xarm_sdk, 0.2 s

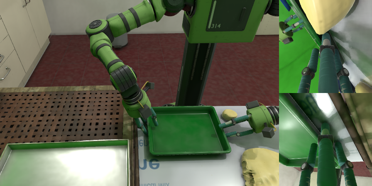R 415 -319 19, 0 34 -94, 0 -94 -34, 42. L 451 -57 28, -1 -91 -41, 0 41 -91, 30. Camera 903 -370 611, -75 3 -67, 4 100 0
right.set_servo_cartesian([414.9, -319.4, 19.4, -159.9, 0.2, 0.0])
right.set_gripper_position(354)
left.set_servo_cartesian([450.7, -57.2, 27.7, -114.4, -0.2, 179.6])
left.set_gripper_position(254)

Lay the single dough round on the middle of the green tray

right.set_servo_cartesian([413.5, -331.0, 47.8, -159.9, 0.2, 0.0])
left.set_servo_cartesian([445.7, -37.4, 41.8, -118.3, -1.2, 180.7])
